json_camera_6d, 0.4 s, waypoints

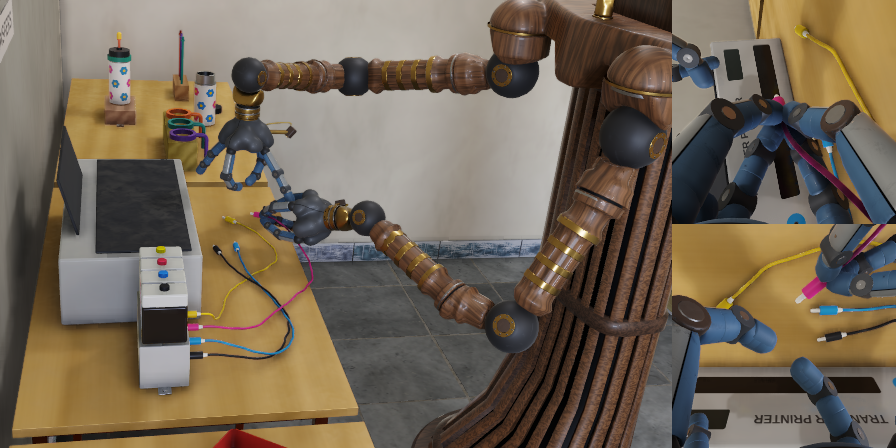R -227 -91 2159, -9 91 41, -52 31 -80, 25, tips 0 -22 162, 137 0 165, 0 22 163, -136 0 166. L -165 -17 2150, -84 -2 54, 48 45 75, 1, tips 0 10 179, 12 -1 179, -1 -11 179, -10 -1 180. Base. Camera 959, 9 -91 -41
{"right": {"position": [-0.227, -0.091, 2.159], "rotation": [0.852, 0.280, -0.443, -0.516, 0.307, -0.800], "gripper": 0.025, "thumb": [0.000, -0.022, 0.162], "index": [0.137, 0.000, 0.165], "middle": [0.000, 0.022, 0.163], "ring": [-0.136, 0.000, 0.166]}, "left": {"position": [-0.165, -0.017, 2.150], "rotation": [0.259, -0.890, 0.374, 0.478, 0.455, 0.751], "gripper": 0.001, "thumb": [0.000, 0.010, 0.179], "index": [0.012, -0.001, 0.179], "middle": [-0.001, -0.011, 0.179], "ring": [-0.010, -0.001, 0.180]}, "base": [0.000, 0.000, 0.000]}

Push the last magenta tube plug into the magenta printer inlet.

{"right": {"position": [-0.197, -0.108, 2.102], "rotation": [0.898, 0.252, -0.360, -0.430, 0.336, -0.838], "gripper": 0.025, "thumb": [0.000, -0.022, 0.162], "index": [0.146, 0.000, 0.158], "middle": [0.000, 0.023, 0.163], "ring": [-0.146, 0.000, 0.158]}, "left": {"position": [-0.158, -0.001, 2.110], "rotation": [0.208, -0.900, 0.384, 0.429, 0.436, 0.791], "gripper": 0.000, "thumb": [0.000, 0.001, 0.174], "index": [-0.001, 0.000, 0.172], "middle": [0.000, 0.003, 0.171], "ring": [0.005, 0.000, 0.171]}, "base": [0.000, 0.000, 0.000]}
